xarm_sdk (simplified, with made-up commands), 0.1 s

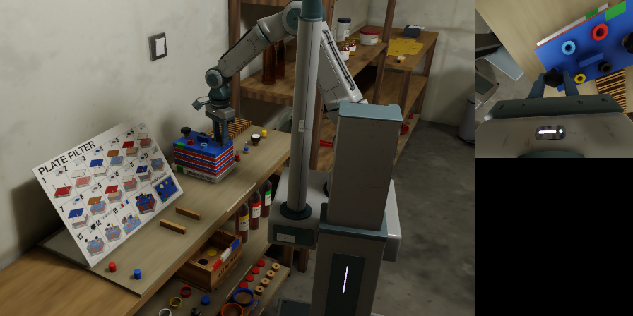R 238 452 160, 0 -1 -100, 61 79 -1, 35. Base. Camera -1087 77 833, 85 20 -48, 23 -97 0
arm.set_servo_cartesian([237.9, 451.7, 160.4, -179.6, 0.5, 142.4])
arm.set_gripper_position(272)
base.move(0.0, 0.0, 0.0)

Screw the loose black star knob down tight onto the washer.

arm.set_servo_cartesian([237.2, 451.5, 160.2, -179.8, 0.7, 119.7])
arm.set_gripper_position(3)
